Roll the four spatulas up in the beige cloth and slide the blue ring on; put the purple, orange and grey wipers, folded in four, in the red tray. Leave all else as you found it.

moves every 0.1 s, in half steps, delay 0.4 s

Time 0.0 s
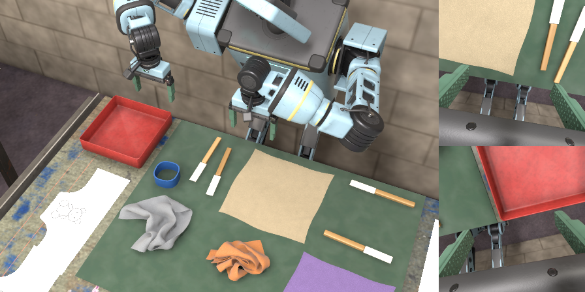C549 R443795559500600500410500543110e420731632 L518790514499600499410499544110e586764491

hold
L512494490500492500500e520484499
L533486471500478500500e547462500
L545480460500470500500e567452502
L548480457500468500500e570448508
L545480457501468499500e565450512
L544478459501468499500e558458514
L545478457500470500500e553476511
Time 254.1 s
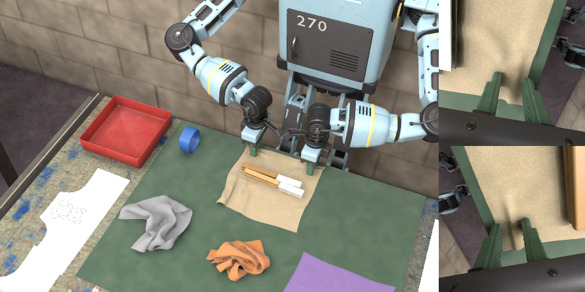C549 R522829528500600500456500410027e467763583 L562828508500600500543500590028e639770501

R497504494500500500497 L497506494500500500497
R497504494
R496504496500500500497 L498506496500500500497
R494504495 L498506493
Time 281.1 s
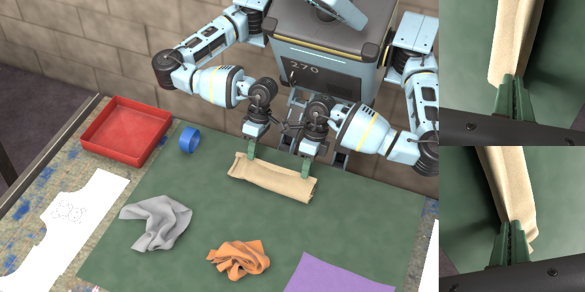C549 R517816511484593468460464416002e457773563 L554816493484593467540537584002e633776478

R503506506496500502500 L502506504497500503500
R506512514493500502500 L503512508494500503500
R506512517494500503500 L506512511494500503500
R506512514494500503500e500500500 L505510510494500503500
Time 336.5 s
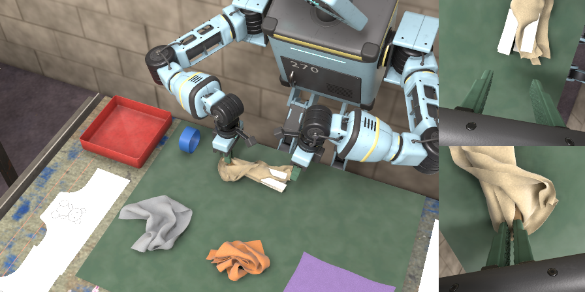C549 R501823515500600501457500410007e451777573 L548806490484598508544500590050e632772478

hold
hold
hold
hold
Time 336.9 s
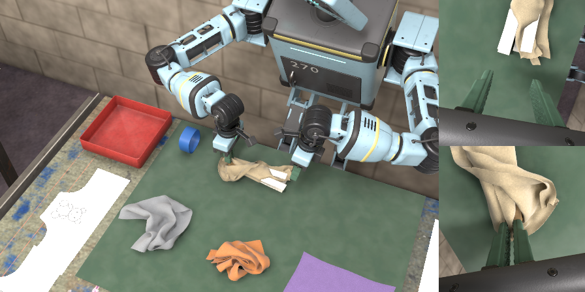C549 R501823515500600501457500410007e451777573 L548806490484598508544500590050e632772478

hold
hold
hold
hold
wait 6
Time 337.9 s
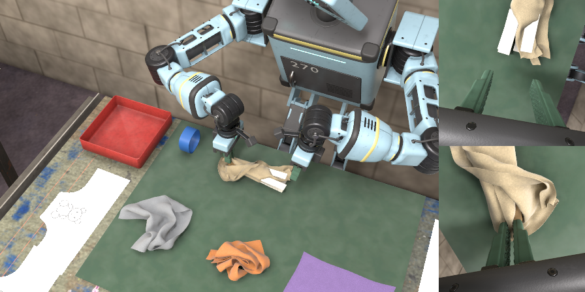C549 R501823515500600501457500410007e451777573 L548806490484598508544500590050e632772478

hold
hold
hold
hold
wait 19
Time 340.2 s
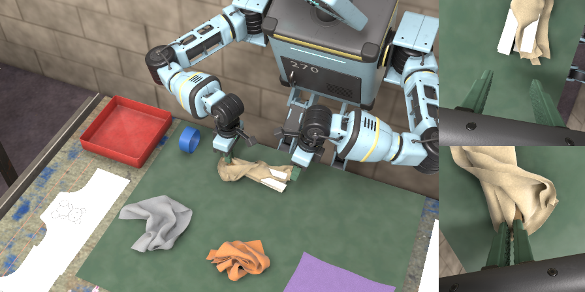C549 R501823515500600501457500410007e451777573 L548806490484598508544500590050e632772478

hold
hold
hold
hold
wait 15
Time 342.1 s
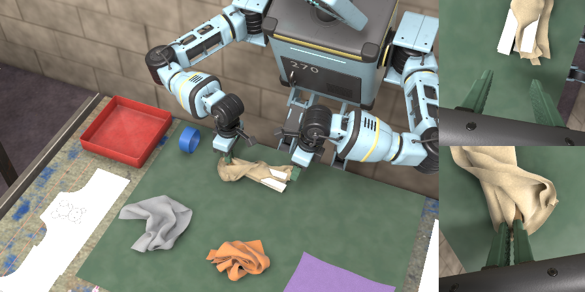C549 R501823515500600501457500410007e451777573 L548806490484598508544500590050e632772478

hold
hold
hold
hold
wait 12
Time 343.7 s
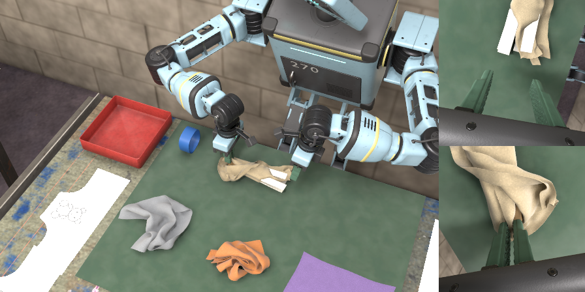C549 R501823515500600501457500410007e451777573 L548806490484598508544500590050e632772478

hold
hold
hold
hold
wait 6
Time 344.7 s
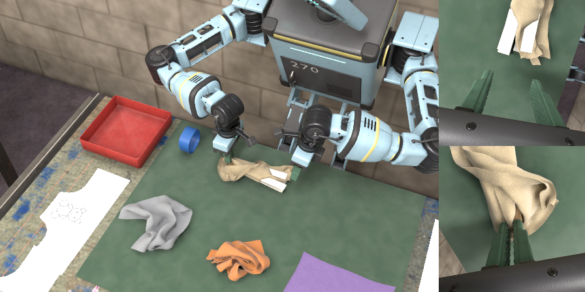C549 R501823515500600501457500410007e451777573 L548806490484598508544500590050e632772478

hold
hold
hold
hold
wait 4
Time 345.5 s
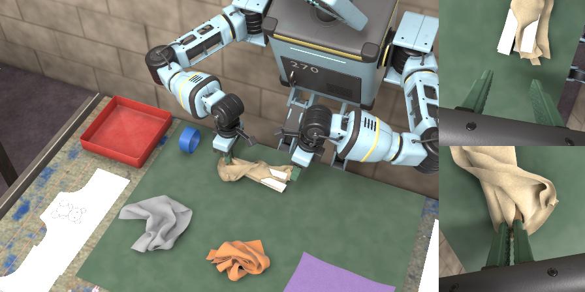C549 R501823515500600501457500410007e451777573 L548806490484598508544500590050e632772478

hold
hold
hold
hold
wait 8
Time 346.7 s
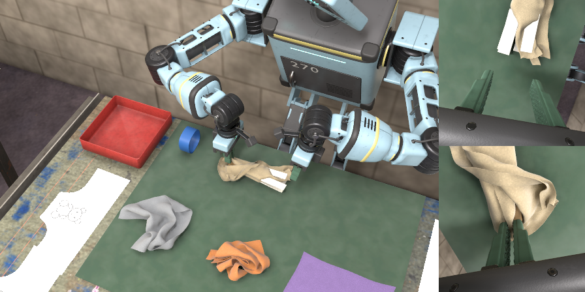C549 R501823515500600501457500410007e451777573 L548806490484598508544500590050e632772478

R502492504
R504484507
R504480507
R504480507
R507488510
R510496512e497494503
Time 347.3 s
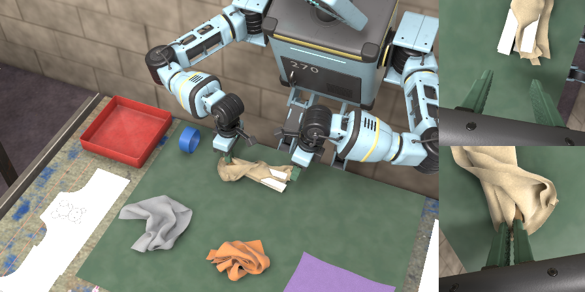C549 R501822515500600501457500410007e451777573 L548806490484598508544500590050e632772478

R512500514e497494503
R512498514
R512500514
R512500514
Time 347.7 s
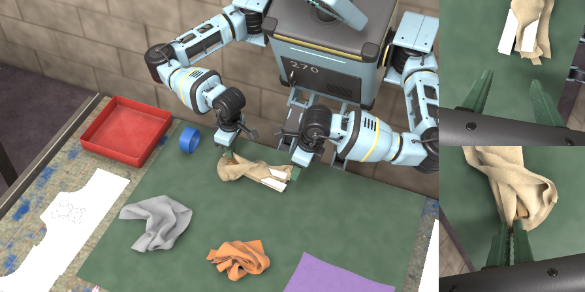C549 R502818516500600500457500410007e451775573 L548806490484598508544500590050e632772478

R512506514
R513510512
R512512511
R512512511
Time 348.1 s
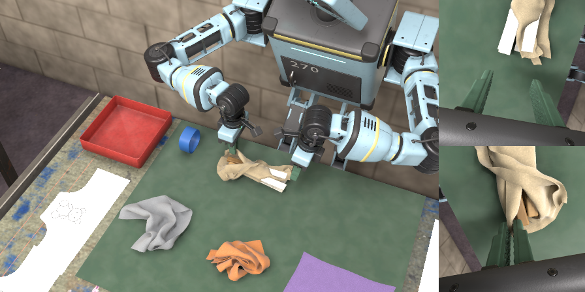C549 R505818520499600500457500410007e451775574 L548806490484598508544500590050e632772478

R512514511
R510512510
R507508507
hold
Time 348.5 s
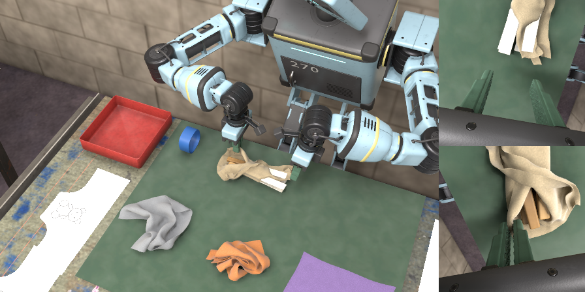C549 R508820523500600500457500410007e451776574 L548806490484598508544500590050e632772478

hold
hold
hold
hold
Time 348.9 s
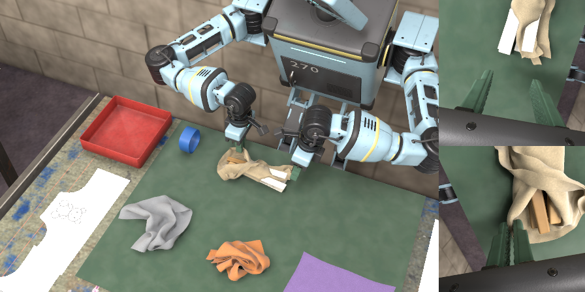C549 R510822525500600500457500410007e451777574 L548806490484598508544500590050e632772478

hold
hold
hold
hold
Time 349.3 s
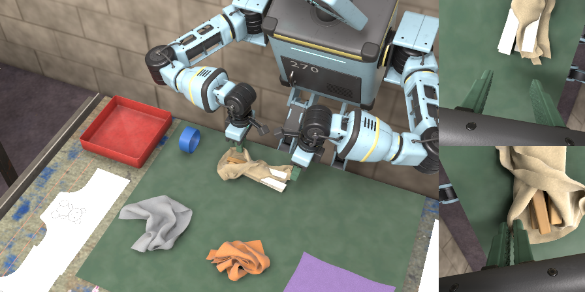C549 R510823525500600501457500410007e451778574 L548806490484598508544500590050e632772478

hold
hold
hold
hold
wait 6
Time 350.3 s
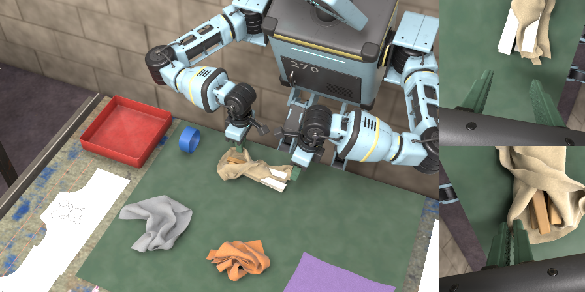C549 R510822525500600501457500410007e451777574 L548806490484598508544500590050e632772478

hold
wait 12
R503506503
R506512505
R507514507
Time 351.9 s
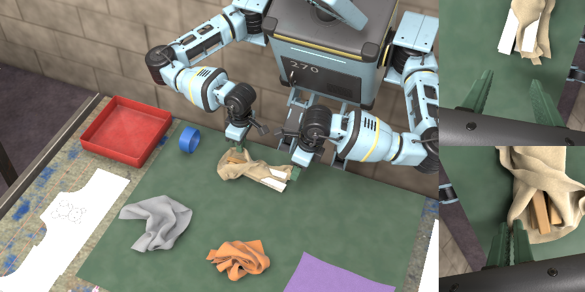C549 R510822525500600501457500410007e451777574 L548806490484598508544500590050e632772478

R507514507
R507514507
R506512505
R504506504
R501502501
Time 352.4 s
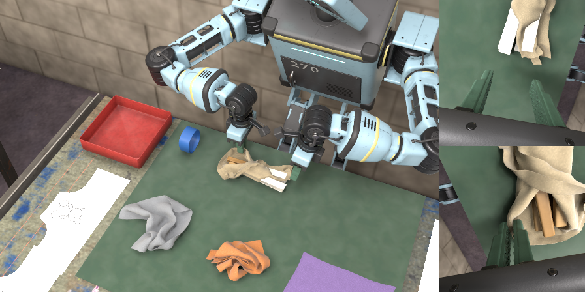C549 R511824526500600501457500410007e451779574 L548806490484598508544500590050e632772478

hold
hold
R499500501500500500503
R500500503500502500511
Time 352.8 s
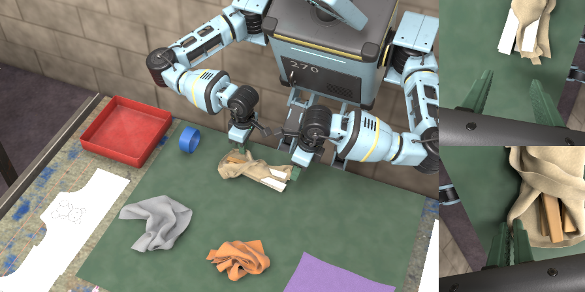C549 R512827527500600501457500410007e451780574 L548806490484598508544500590050e632772478

hold
R501496501500500500504
R499478501
R496460499500500500503
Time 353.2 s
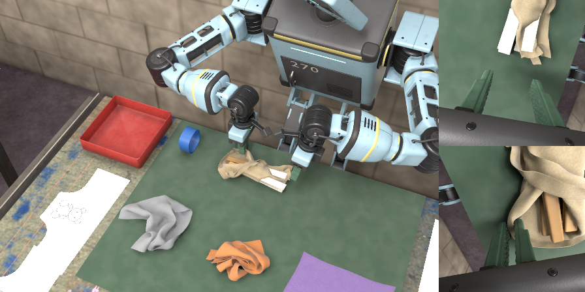C549 R512827527500600500457500410016e451780574 L548806490484598508544500590050e632772478

R494454497
R494458497501500499508
R487472488498500496500
R482490478496500493507
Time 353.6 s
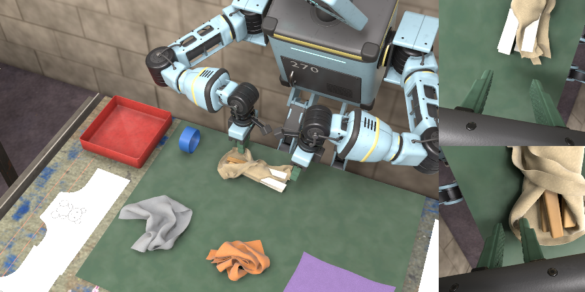C549 R512824527500600500457500410025e451779574 L548806490484598508544500590050e632772478

R481498474494500489500
R481498474494500489508
R481498474495500490500e492498514
R482498472495500490507e492496512
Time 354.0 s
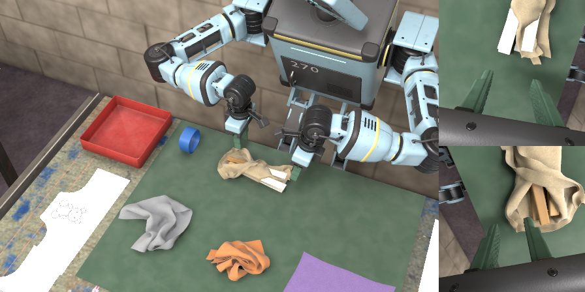C549 R510816525502600500456500410039e450775574 L548806490484598508544500590050e632772478

R481498474494500489500
R481498477495500490500
R488496483497500494500
R497500494
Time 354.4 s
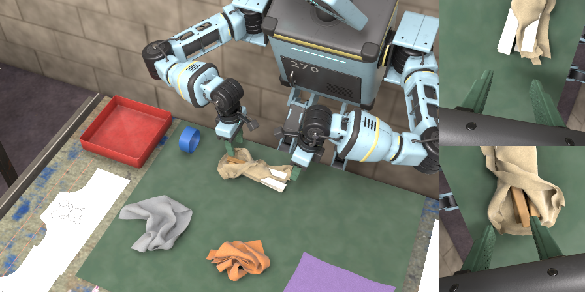C549 R506816520509600496456501410048e449776578 L548806490484598508544500590050e632772478

hold
hold
R501510499502500504496
R501520499503500508492
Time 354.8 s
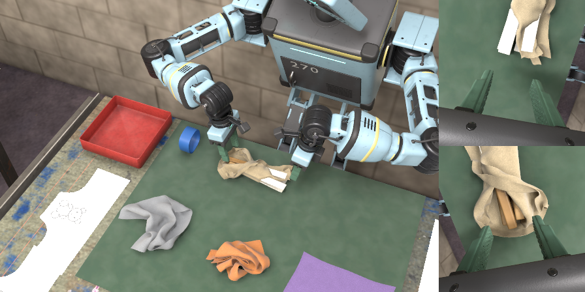C549 R502815515516599493457501410055e448776580 L548806490484598508544500590050e632772478

R501524499505500510500
R500522497505500510500
R501520499
R501518499500500503500
R500518500501500501500
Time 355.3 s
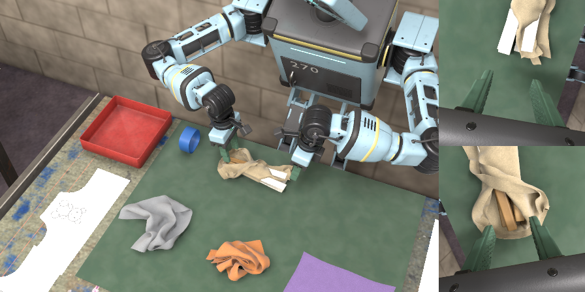C549 R503817515514599494457500410047e448776578 L548806490484598508544500590050e632772478

R500516500
R500516500
R500518500
R500518500
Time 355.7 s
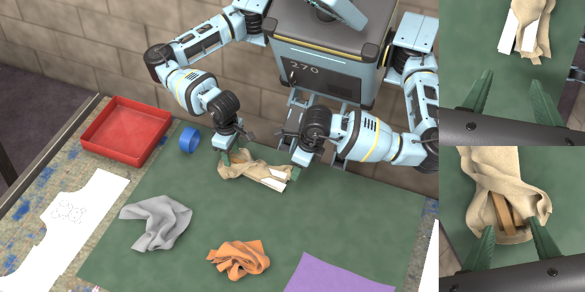C549 R503822515508600496457500410047e450778576 L548806490484598508544500590050e632772478

R500514500
R500508500
hold
hold
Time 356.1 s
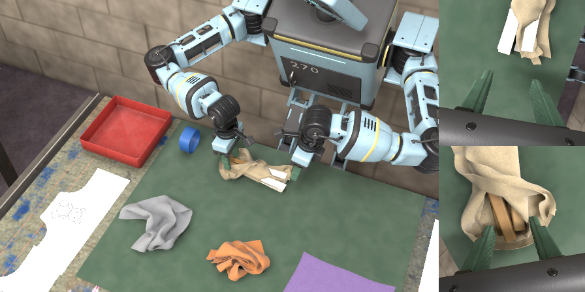C549 R503826515508600497457501410047e450780576 L548806490484598508544500590050e632772478

hold
R500502500500500500505
R499504499500500500509
R500504497
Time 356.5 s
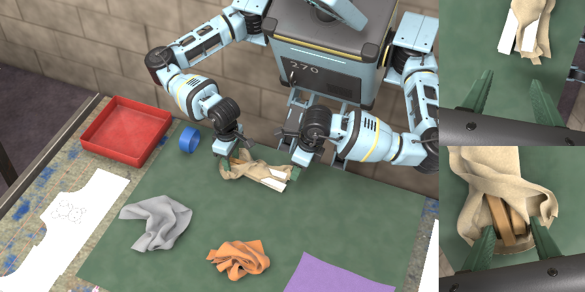C549 R503828515508600497457501410047e450781577 L548806490484598508544500590050e632772478

R500502497500500500506
R498502496
R497502497500500500505
R499500499
R499500499500500500505
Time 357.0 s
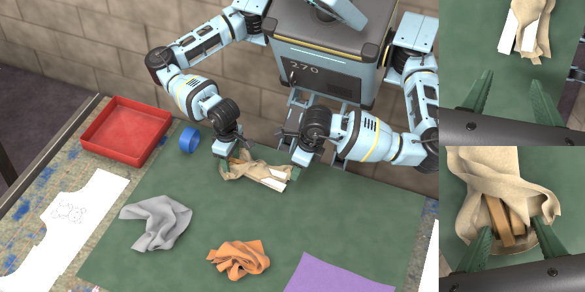C549 R503828514508600497457501410056e450781577 L548806490484598508544500590050e632772478

R498500496
R498498496
R500494497
R500492500
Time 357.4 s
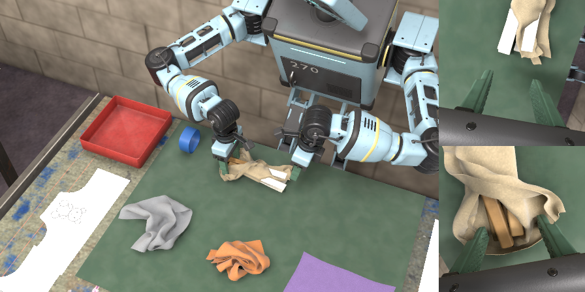C549 R502829514508600497457501410067e450781576 L548806490484598508544500590050e632772478

hold
R500498500
hold
hold
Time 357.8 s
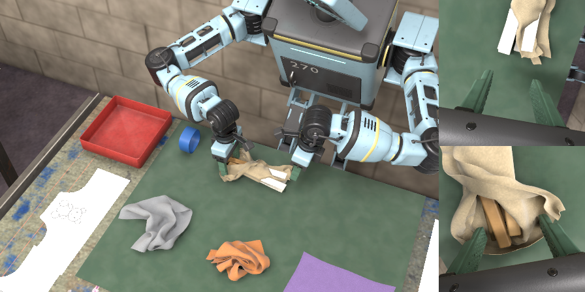C549 R502828513508600497457501410072e451781576 L548806490484598508544500590050e632772478

hold
hold
hold
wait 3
R501486501
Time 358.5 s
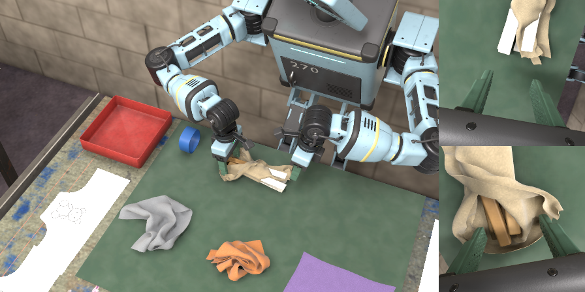C549 R502827513508600497457501410072e450781576 L548806490484598508544500590050e632772478

R503472503500500500496
R501468501
R503472500500500500489
R506482503
R509494505500500500489
R510500507
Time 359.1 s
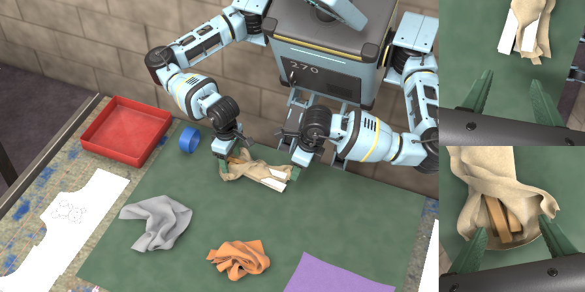C549 R502824513508600497457501410068e450779576 L548806490484598508544500590050e632772478

R510500507500500500488
R510500507
R510502507
R506506505e499496501
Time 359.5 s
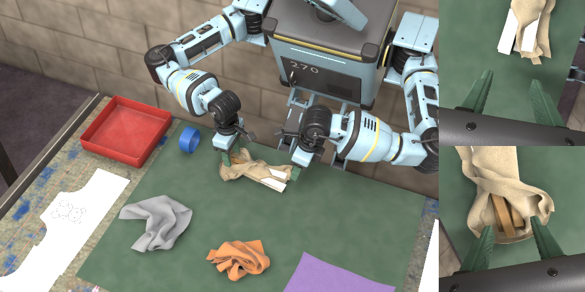C549 R503820514508600497457501410046e450778575 L548806490484598508544500590050e632772478

R501510501
R500510500
R500512500
R500508500
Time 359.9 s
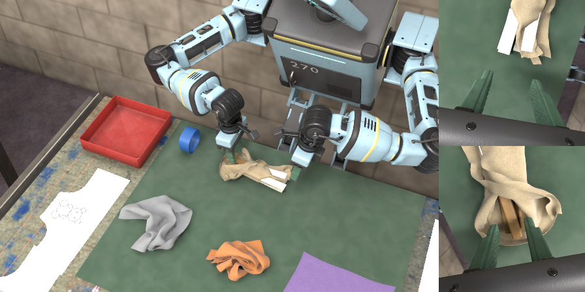C549 R506821515508600497457501410034e451778575 L548806490484598508544500590050e632772478

hold
hold
R499500499500500500504
R498500496500500500508
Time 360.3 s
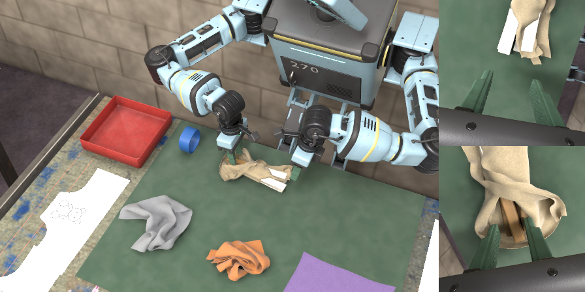C549 R506823516508600497457501410034e451778575 L548806490484598508544500590050e632772478

R498500496
R498500496500500500504
R498500496
R498500496500500500503
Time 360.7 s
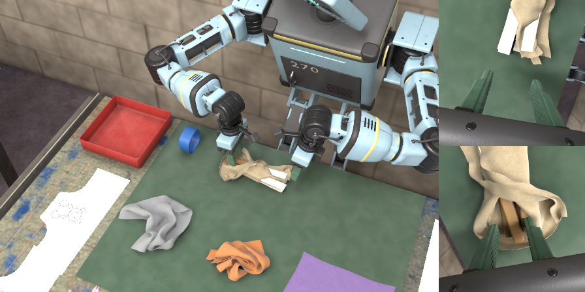C549 R506823516508600497457501410041e451778575 L548806490484598508544500590050e632772478

R498500496
R498500496
hold
hold
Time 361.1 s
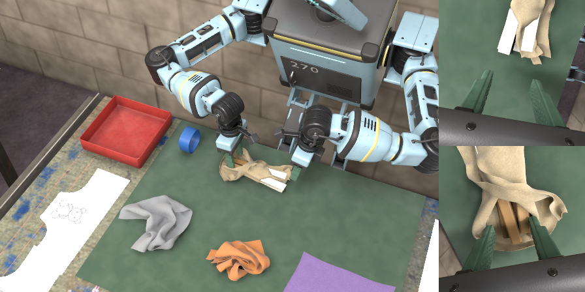C549 R506823515508600497457501410049e451778575 L548806490484598508544500590050e632772478

hold
R499506501
R499510501
R499512501
R497512500
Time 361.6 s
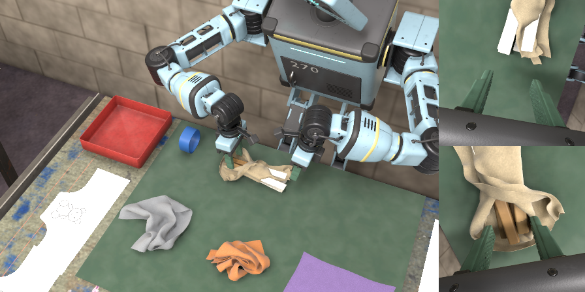C549 R505823514508600497457501410049e451778574 L548806490484598508544500590050e632772478

R496512502
R496510502
R497508500
R499506501
